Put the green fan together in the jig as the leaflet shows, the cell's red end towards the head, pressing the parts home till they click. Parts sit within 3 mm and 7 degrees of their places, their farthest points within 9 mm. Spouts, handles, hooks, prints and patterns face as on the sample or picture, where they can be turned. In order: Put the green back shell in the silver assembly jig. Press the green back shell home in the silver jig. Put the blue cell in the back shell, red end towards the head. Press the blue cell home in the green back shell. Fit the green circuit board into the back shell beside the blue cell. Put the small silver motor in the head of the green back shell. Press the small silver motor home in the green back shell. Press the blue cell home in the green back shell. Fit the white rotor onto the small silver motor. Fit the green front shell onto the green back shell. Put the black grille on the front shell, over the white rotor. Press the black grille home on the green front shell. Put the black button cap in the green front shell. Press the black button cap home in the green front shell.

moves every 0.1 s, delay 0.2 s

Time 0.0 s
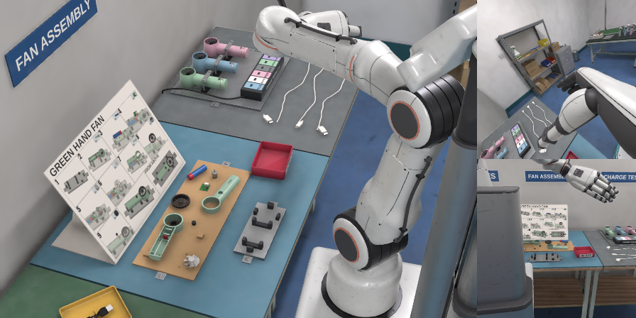C540 R539700610488559580599501514136t521485675i530648677m506649678r482650673l460647646e568655464

hold
Ri499500500m500497500
Ri497500500m500473498r500485502l500497502
Ri494500500m501438479r501441491l502469509
Ri493500499m502423446r502416458l509424494
Rm503445439r503430424l510414454
Rm502477457r502468435l506445436
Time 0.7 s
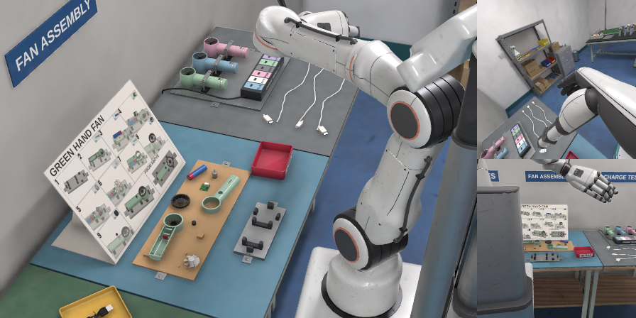C540 R539700610488559580599501514127t521485675i527648677m506617674r482626674l461638650e568655464

Rr501494470l501486451
Rm500498491r501500496l500501478
Rm500500493r501500497l501500495
Rm500500495r501500497l501500497 B496503500
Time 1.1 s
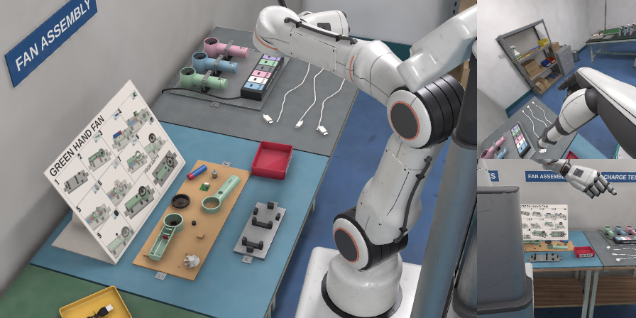C540 R539700610488559580599501514097t521484675i522643678m509562612r485556598l469554593e568655464

Rr500500497l501501498 B487511500
Rr500500498l501501498 B475521500
Rl500501498 B465530500
Rr500501498 B459535500
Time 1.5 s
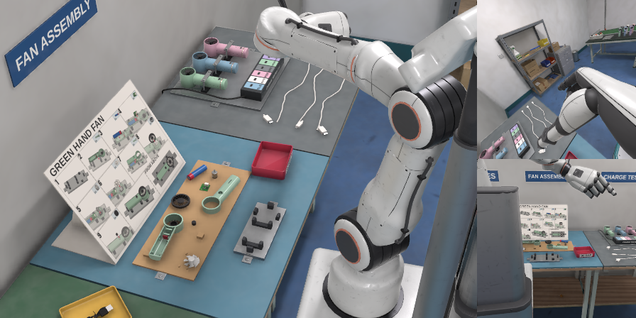C540 R541701608489559580599500514097t521484675i522643678m509562605r486556596l470555586e570654462

B459535500
B463530500
B472523500
B484513500
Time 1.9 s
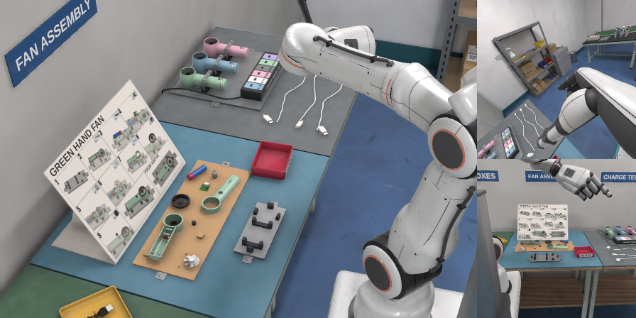C540 R553700589489559580599501514097t521484675i522643678m509562605r486557594l470556584e582655444

hold
hold
hold
hold
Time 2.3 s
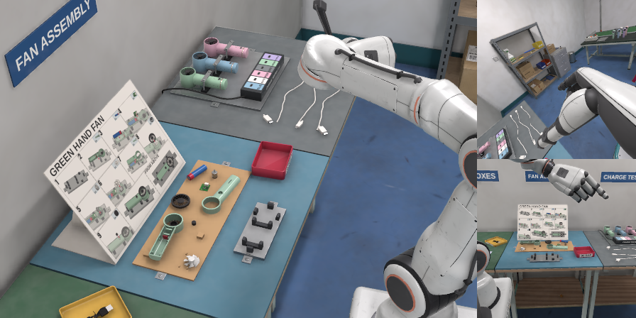C540 R560700580488558580599501514097t521484675i522643678m509562605r486557594l470556584e589655435

hold
hold
hold
R496501499498498499500t500502501i499500500
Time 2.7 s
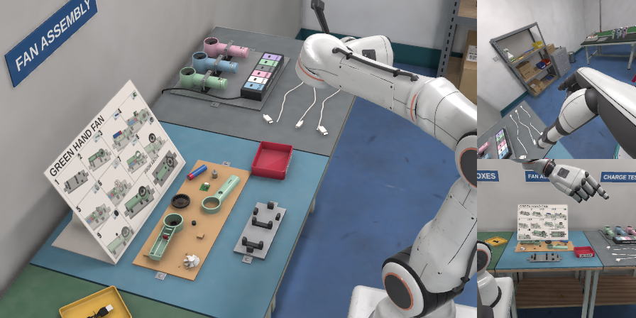C540 R559700581488559580599501514097t521484675i522643678m509562605r486557594l470556584e588655436

R492503497496495499500t500507501i500494500
R487505495493492498500t500511501i500490500
R483507494491490498500t500514501i500489500
R480508494490487497500i500490500
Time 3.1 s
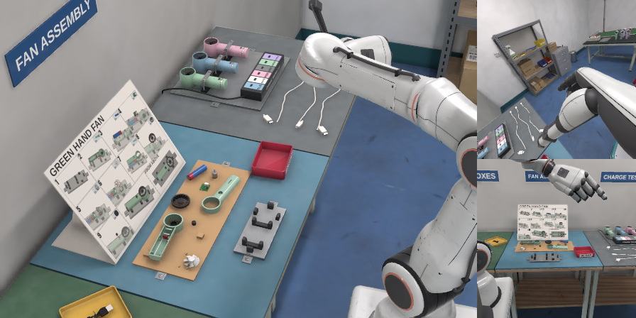C540 R557701580485562577598500519091t521488676i521638679m509562605r486557594l470556584e589655435

R479509493490486497500i500489500
R478509492490485496500t500503498i500490499
R477510492489484496500t500508500i500490500
R478511493490484496500t500511500i500488495
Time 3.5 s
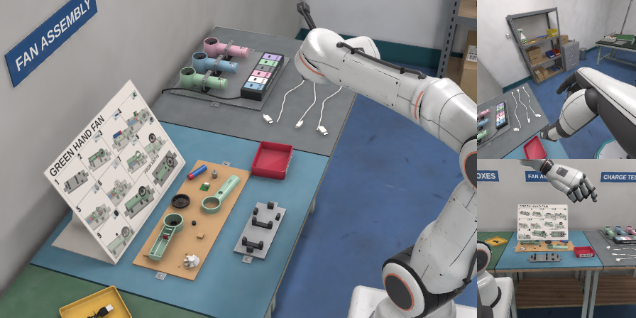C540 R548706576476574563593499537071t522501677i522624678m509562605r486557594l470556584e589655434

R478511494491484497500t500511500i500488489
R478511493491484497500t500510500i501488483
R478511493492484497500t500509499i502489484
R478512493492483496500t500509494i501496491
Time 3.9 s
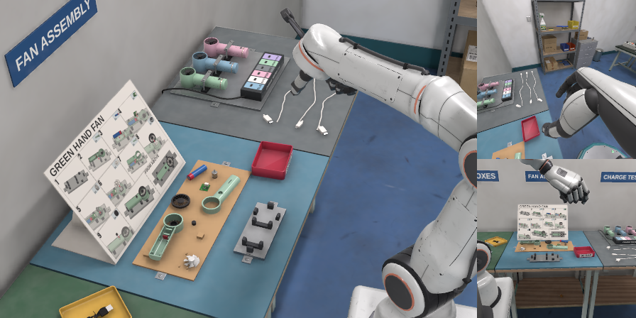C540 R537711572468583545582500558050t522513677i522608670m509562605r486557594l470556584e589655435

R478512493493483497500t500510486i501497496
R477512493493482497500t501512479i500498499
R478513493494483497500t501511484
R478513494494483497500t500505498i501495498m500500499r500500499l501500499
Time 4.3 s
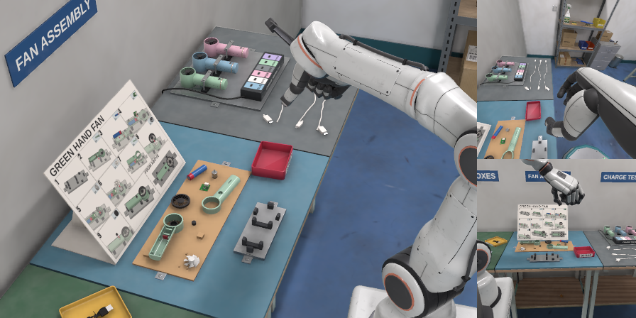C540 R527717568464590526565503576033t522526667i524600657m509562605r486557594l470556584e588654437

R477513493495482498500t500498501i500500499m500501500r499500500l501500500
R477514493495482498500t501500498i500501500
R478515493496482498500t501502496m500500501r500500501
R477515493497482498500t500502499i501497499m500500499r500500499
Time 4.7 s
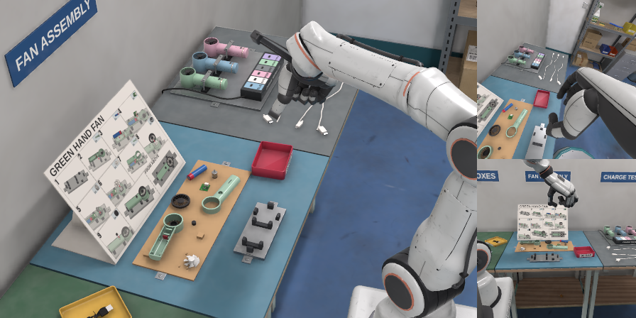C540 R517723564465593510543507590026t523532659i524597656m509562605r486557593l470556584e586653440

R477515492497482498500t500508497i501491497m500500495r500500496l500500497
R477515492497482498500t500501499i500501500m500500501r500500501l500499500
R477516493498482499500m500500502r500500501l500500501
R477517492499482499500i499505502r500500502
